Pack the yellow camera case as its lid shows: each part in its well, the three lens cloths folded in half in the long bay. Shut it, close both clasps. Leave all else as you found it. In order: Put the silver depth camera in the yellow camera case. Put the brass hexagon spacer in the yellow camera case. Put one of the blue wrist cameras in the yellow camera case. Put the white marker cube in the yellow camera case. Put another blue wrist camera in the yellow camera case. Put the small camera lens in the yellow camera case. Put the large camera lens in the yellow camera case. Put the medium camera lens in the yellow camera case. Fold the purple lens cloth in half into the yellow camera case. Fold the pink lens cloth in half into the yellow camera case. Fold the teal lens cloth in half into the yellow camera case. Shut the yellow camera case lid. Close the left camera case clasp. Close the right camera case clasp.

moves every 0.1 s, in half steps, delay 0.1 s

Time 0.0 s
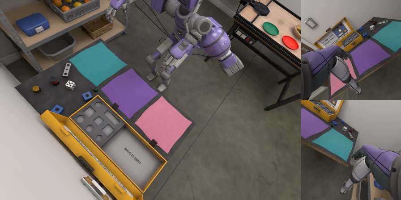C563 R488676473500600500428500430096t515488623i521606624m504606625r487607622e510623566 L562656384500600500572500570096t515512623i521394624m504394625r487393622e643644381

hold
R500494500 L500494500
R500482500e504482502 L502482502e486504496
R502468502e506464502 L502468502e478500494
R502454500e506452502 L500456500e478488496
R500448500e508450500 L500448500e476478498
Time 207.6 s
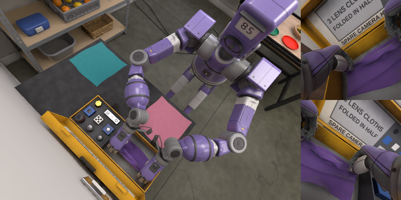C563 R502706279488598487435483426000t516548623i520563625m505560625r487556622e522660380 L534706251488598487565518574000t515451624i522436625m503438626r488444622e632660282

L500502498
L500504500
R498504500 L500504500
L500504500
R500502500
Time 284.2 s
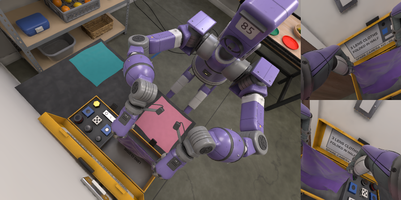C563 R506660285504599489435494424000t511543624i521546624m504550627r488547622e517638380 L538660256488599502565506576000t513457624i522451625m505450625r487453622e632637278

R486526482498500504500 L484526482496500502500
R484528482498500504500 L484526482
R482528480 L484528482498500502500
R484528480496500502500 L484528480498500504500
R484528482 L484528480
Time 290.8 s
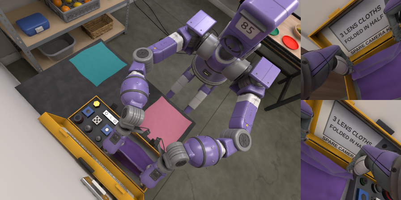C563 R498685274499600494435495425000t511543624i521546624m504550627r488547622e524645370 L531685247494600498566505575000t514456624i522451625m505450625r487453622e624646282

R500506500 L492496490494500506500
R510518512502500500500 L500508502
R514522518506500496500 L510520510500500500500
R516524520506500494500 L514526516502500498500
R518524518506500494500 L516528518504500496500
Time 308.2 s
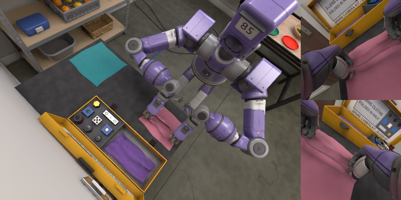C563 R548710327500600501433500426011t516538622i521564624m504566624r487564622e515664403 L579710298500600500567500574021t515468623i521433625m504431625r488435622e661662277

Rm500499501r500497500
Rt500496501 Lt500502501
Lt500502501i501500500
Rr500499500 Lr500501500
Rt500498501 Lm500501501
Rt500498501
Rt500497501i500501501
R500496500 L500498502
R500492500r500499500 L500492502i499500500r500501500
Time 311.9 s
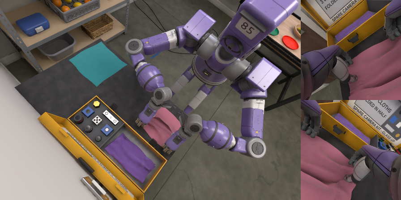C563 R539709316507599508435511425038t515519624i521571625m504573625r487575622e516662398 L569709287507599508566490575038t515481624i521428625m504428625r488426622e654659277

R484506484 L488506486i500491501m499495501
R484506482i500507500m500504501 L488506484m500495501
R486506484i500508501m500504502 L490506486i501491501
R490506490 L494506490i501491501
Ri501508501 Lm500496501
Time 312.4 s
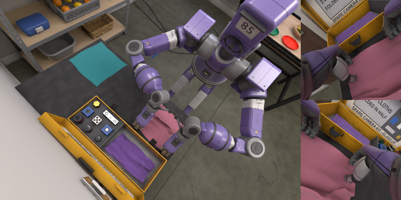C563 R536709312507599508435510425039t515519624i521573625m504573625r487575622e516662396 L567709284507599508565490575040t515481624i521427625m504426625r488426622e653659277

hold
hold
R498500498m500505501 L500500498i500492501
R500494500t500497500i501509500m500508501r500503500 L500494500t500498500i500497501m500500501r500501500
R502484504i501509500m500509500 L502484504t500495500i500503500m500502500r500505500
R506474508t500497500i500504500m500505500 L506476510500500500500t500498500i500504499r500501500
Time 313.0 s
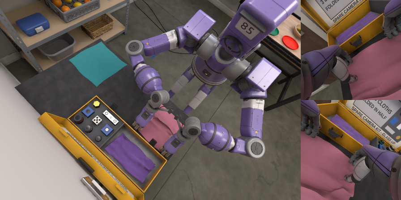C563 R535708312507599508435511425047t515518624i522581625m504579626r487576622e516661396 L567708284507599508565490575043t515480624i521421626m504424626r488426622e653659276

R514478516498500502500i499497500m500499499 L514478514498500502500t500496500i500504499m500503499r500502500
R520488522496500504500i499494500m500496499 L520486520496500504500t500501500i500502500r500498500
R524496528494500504500 L524494526494500504500
R524498530494500504500m500498500 L526500528494500504500
R526500530496500504500e498500516 L526502528496500504500
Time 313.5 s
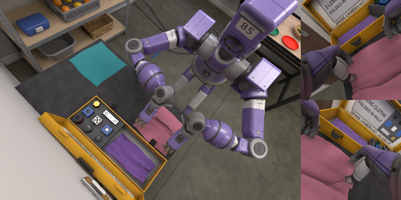C563 R540704318504600504435506425048t515516624i521578625m504579625r487578622e515661400 L571704289504600504566494575036t515478624i521427626m504427625r488427622e656659276

R526502528496500504500 L526502528496498504500t500501500
R524504526494500506500 L522504526496500504500
R520510524 L520510522496500502500
R512518514498500502500 L512518512e506506500
R506528506 L504526504e504506500
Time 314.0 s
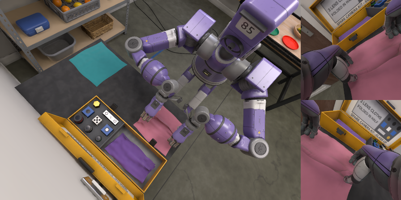C563 R546706325500600500434500425047t515516624i521578625m504578625r487578622e515663403 L577706296501600500565499576037t515479624i521427626m504427625r488427622e660661277

R502526502 L500524500500500500500
R500518500 L500518500
hold
R500504500 L500504500500500500500
L500504500
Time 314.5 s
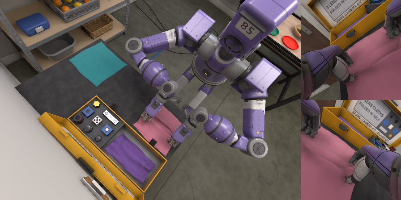C563 R546710325500600500435500424047t515516624i521578625m504578625r487578622e516665404 L577710296500600500565500576037t515479624i521427626m504427625r488427622e660662277

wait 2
L500506500
R500506500 L500508500
hold
Ri500499500
R500508500
hold
Rt500500501
R500506500 Lt500499500i500499499
L502510502
Rm501499501 Lm500499501
R500508500 L500508500
Rt500499500 L500508500t500497500r500504500
Lt501493499i500502500m500502500
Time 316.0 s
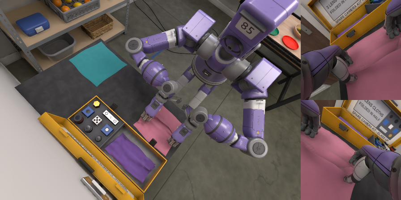C563 R546710325500600500434500425047t515516625i521577625m504577626r487578622e516665404 L577710296500600500565500576037t515479624i521427624m504427625r488427622e660662277

Ri500501500 Lt501490498i500504500
Rt499503500i500497500m500496500r500497500 Lt501487498i500506500m500504500r500502500
R500508498t500506500i500495500m500494500r500495500 L500508498t501480494i499510498m500507498r500502500
R498508496r500495500 L498508498t502475491i499516496m501510498r500503500
R496506496t500502500i500495500m500497500r500495500 L498508498t502478492i499516496m501511498r500503500
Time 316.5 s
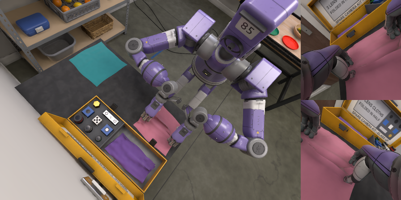C563 R546710324500600500434500425045t515515625i521573625m504575626r487574622e516665404 L577710295500600500565500576008t516457619i520437623m504432624r488432622e660662277

R496506496t500502499i500495500m500500499r500495500 L496508496i500511497m500509498r500504500
R494506494i500495500r500495500 L496506496i500508498m500508499r500505500
R494506494i500494500m500501500r500495500 L498506498t501492497i500510497m500507499r500505500
R496506494t500502500i500495500r500495500 L496508496t502491496m500506499r500505500
R496506494i500495500r500495500 L496508494t502489495i500511497m500505499r500504500
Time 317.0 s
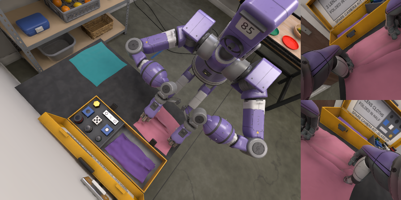C563 R545710323500600500434500425041t515515624i521567625m504575625r487567622e516665404 L576711294500600500565500576000t516450617i520443622m504443622r488438622e660662277

R496508494i500494500r500495500 L494508494t502488495r500504500
R494508494i500494500r500495500 L494508494i500510497m500503500
R494508494i500494500r500495500 L492508494t503486494i499510497m500503500r500503500
R494508496i500494500r500495500 L492506494t504485493i499511496m500504499r500503500
R496508496i500494500r500495500 L494506494
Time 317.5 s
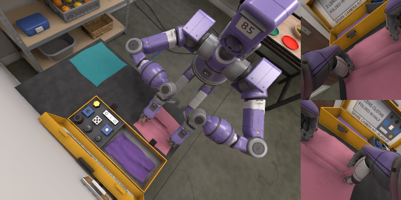C563 R544710322500600499434499424039t514514625i521559626m504575625r487559622e516665403 L575710293500600500565500576000t514451619i521446623m504446622r488444622e659662277

R496508494i500493500r500495500 L496508494t504484492i499511495m501504498r500502500
R498502498500500500500i500493499r500494500 L498502498t501511506i500495503m500497503r500503500
Ri500493499r500494500 Lt501508506i500498503m500500503r500506500
Rt500505500i500496499m500499500r500502500 Lt500506504i501500502r500506500
Rt500508499i500497499m500498500r500506500 Lt500498501i501502501m500503501r500505499
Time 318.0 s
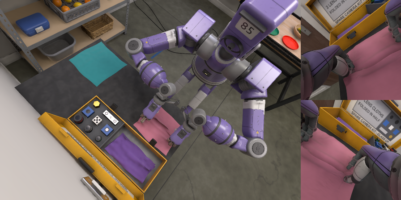C563 R543710321500600499434499425032t515516625i521550625m504575625r487551622e516665403 L575710293500600500565500576000t515457624i520446625m504447625r488449622e659662277

Rt500509499i500498499r500505500 Lt500497501i500503501m500504501
Rt500509499i500497499m500497500 Li500504500m500504500
R500500500t501519496i499491496m500493498r500499500 Lt501495500i500505499m500505500r500501500
Rt503528491i498485493m500490497r500498500 Lt502489496i499507497m500503498
Rt503529489i498484492m500490497r500497500 Lt503475490i498515494m501508496
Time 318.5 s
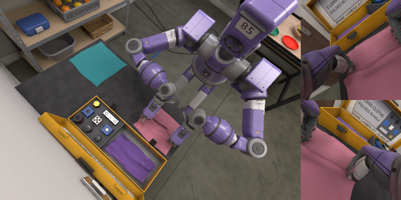C563 R543710322500600499434499424010t515531623i520544623m504567624r487555622e516665403 L574710293500600500565500576000t514457626i521448626m504450626r488453621e659662277

Rt503526490m500493498r500497500 Lt505464482i497521490m501511494
Rt504524490m500494499r500496500 L502506500i498522490
Rt506521492r500496500
Rt507519492m500496500r500496500 Lm501510495
Rt508515494m500496500r500496499 Lt506467483m502511495
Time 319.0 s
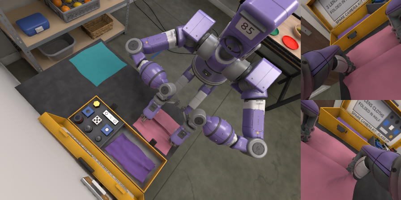C563 R543710321500600499434499424000t511549617i520538621m504559622r487550622e516665403 L575710293500600500565500576000t513453624i522450626m503452625r488453621e659662277

Rt507510496 Lt506467483
Li496521490
Rt507511496m501496499
hold
Rt507511495
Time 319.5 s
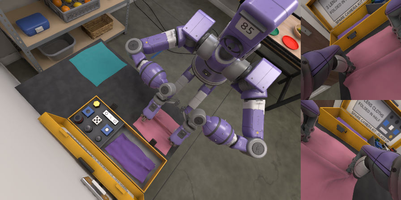C563 R543710321500600499434499425000t511550617i520538621m504557623r487547621e516665403 L575710293500600500565500576000t513451624i522451625m502453625r488453621e659662277

Rt507511495m500496499
Rm500495498
hold
Rt507512495
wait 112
Rt507510496i499492496m500495498r500501500 L502500502
R500498500t506498501i501507503m500502500r499509502 L502496502
Rt504479506i502523505m500509501r499521502 L502490500
R500496500t502470506i502530504m500515501r500522501 L500486500t506470484m503509495r500499500
R500494500t503467506i501531503m500514501r501518499 L500486500t505483492i498507497m502502498r499493501
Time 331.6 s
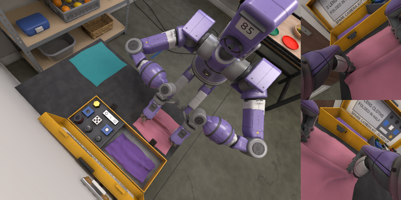C563 R543709321500600499434499424000t511544620i521548624m504563624r486561623e516665403 L575708293500600500565500576000t513451624i522451625m502453625r488453621e659661277

R500490500t503481502i499517500 L498486500t503508500i500492500m501486501r499484502
R500488500t502494500i499508499 L500486500t502527501i500477500m500479500r499477502
R500488500i500503500 L500488500t501529501i500479500m500480501r500481500
R500492500 Lt500524501i499483500m501485500r501490499
Lt500510500m501491500r501494498
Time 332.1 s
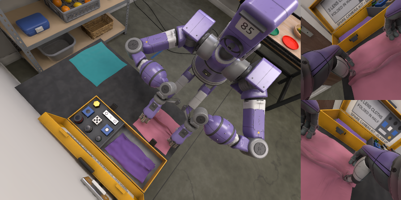C563 R543707322500600499434499424041t515519624i521574625m504575625r487574622e515664403 L575705293500600500565500576029t515474625i522429626m503432626r487430623e659660277

L500500500
hold
hold
R500492500e508510502 L498492500r500499500e502510506
R500478498e518520506 L498478500e504520516
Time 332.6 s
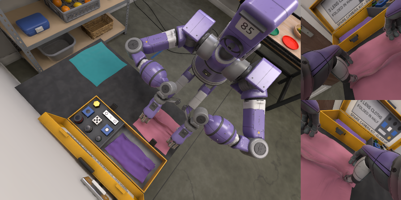C563 R543706321500600499434499424041t515519624i521574625m504575625r487574622e516665403 L575705293500600500565500576040t515481625i521425626m504426626r487426621e659661277

R500462498e526518508 L500462500500500502500e506516524
R498450500e528508506 L500450500e504508526
R500444500498500502500e528500504 L500444498498500500500e500500526
R500450500e526492502 L500450500e498492524
R500454500e524484502 L500454500e500486522
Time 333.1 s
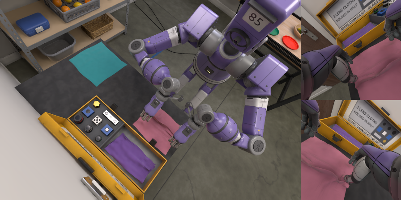C563 R543694321499600498435498424041t515519624i521574625m504575625r487574622e523666404 L575693293500600500565500576040t515481625i521425626m504426626r487425621e659662283

R500456500e524482502 L500456500e500484522
R500458500e526482502 L500458500e502484524
R500460500e530484504 L500460500e502484528
R502470500502500500500e534486506 L500468500e504488532
R502482502e538494508 L500482502e504496536
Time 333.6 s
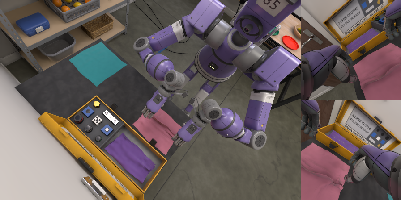C563 R543682321499600498435498424041t515519624i521574625m504575625r487574622e530661405 L575681293500600500565500576040t515481625i521425626m504426626r487425621e659658290

R502500502502500498500e530512506 L502500502502500500500e502512530
Re516514502 Le500516514
hold
L498496500498500500500
hold
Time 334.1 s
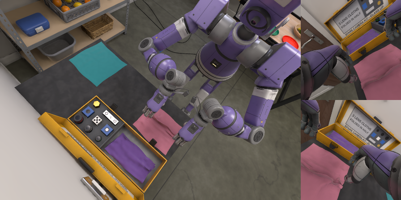C563 R543682321500600500434500424041t515519624i521574625m504575625r487574622e534663406 L575680293500600501565500576040t515481625i521425626m504426626r487425621e659660294

R500500502t500504500i500496500m500496500r500495500 L502500502t500495500i500505500m500505500r500503500
R504508506498500502500t500505500i500495500m500495500r500494500 L506506506t500494500i500506500m500506500r500505500
R510516512496500504500i500495500m500495500r500494500 L510518512498500502500i500507500
R516528520496500504500t500504500i500495500m500495500r500495500 L516530520494500504500t500495500i500505500m500505500r500504500
R520534524494500504500i500496500m500495500 L522536524494500506500t500495499i500504499m500502499r500505500
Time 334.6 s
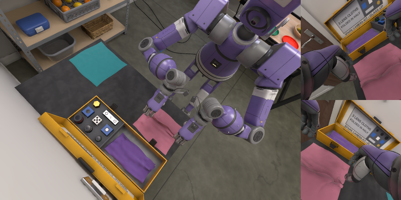C563 R544684323498600498434497425031t515524624i521569625m504569625r487568622e535665410 L576683295499600499565501576028t515475625i521432626m504431626r487430621e662661296

R524542528494500506500t500503500 L524544528494500506500t500500499i500502500m500501500r500501500
R524542528494500508500t500501500m499500500 L524544530492500506500t500497499i500503499m500501499r500503500
R526544530494500506500t501507499i499495499m500498499 L526548532492500506500t501490497i500507498m500504499
R524542530494500506500t500502500i500499500m500499500 L526546530492502506500t502482495i500510497m501506498r500502500
R524544528494500506500t500504499i500497499 L526546528492502506500t500504501i500497501m500499501
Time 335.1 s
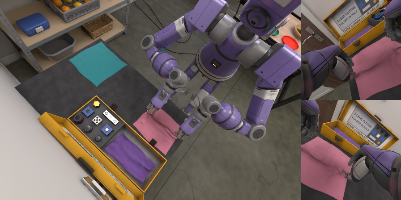C563 R550695331493599492435490425021t516529624i521564625m504565625r487566622e540670421 L582695302494599492565510575014t516467622i521439624m504436624r487434621e673667302

R522546526494500506500t499498501i500502501m500501501r500501500 L524548526494500506500t499509503m500498501
R516544518494500504500 L516546520496500504500i500493502e526508516
R510542512t500498501 L510544512
R502534504e504500510 L504536504t500501500
R500526500r500499500 L500526502
